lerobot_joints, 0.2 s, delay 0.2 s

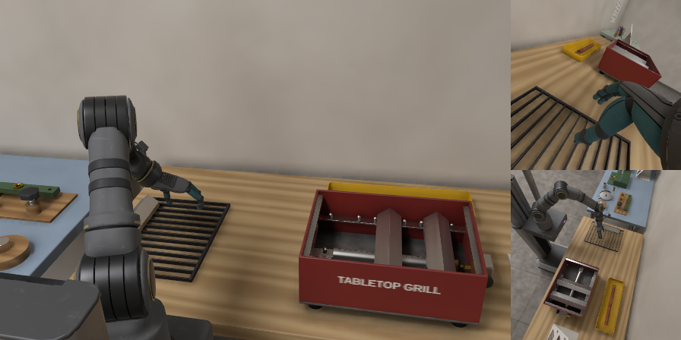R joints -20 40 7 90 -54 63 155, 550 90 940, 37 0 -93, 0 -100 0, 67, tips 13 -1 105, 20 79 105, 5 79 105. Torso joints 583. Base. Camera -502 -368 1621, 85 22 -47, 23 -97 -4
{"j1.pos": -20.5, "j2.pos": 40.1, "j3.pos": 6.7, "j4.pos": 90.0, "j5.pos": -54.1, "j6.pos": 63.4, "j7.pos": 154.6, "grip.pos": 83, "thumb_x.pos": 12.8, "thumb_y.pos": -0.5, "thumb_z.pos": 104.7, "index_x.pos": 20.3, "index_y.pos": 79.0, "index_z.pos": 105.5, "middle_x.pos": 5.5, "middle_y.pos": 79.0, "middle_z.pos": 105.4, "t1.pos": 583.5, "forward.pos": 0.0, "left.pos": 0.0, "turn_left.pos": 0.0}

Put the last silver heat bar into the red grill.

{"j1.pos": -30.4, "j2.pos": 56.2, "j3.pos": 9.3, "j4.pos": 66.7, "j5.pos": -51.0, "j6.pos": 75.4, "j7.pos": 154.9, "grip.pos": 83, "thumb_x.pos": 12.9, "thumb_y.pos": -1.0, "thumb_z.pos": 104.7, "index_x.pos": 20.3, "index_y.pos": 79.2, "index_z.pos": 105.5, "middle_x.pos": 5.5, "middle_y.pos": 79.2, "middle_z.pos": 105.4, "t1.pos": 583.3, "forward.pos": 0.0, "left.pos": 0.0, "turn_left.pos": 0.0}
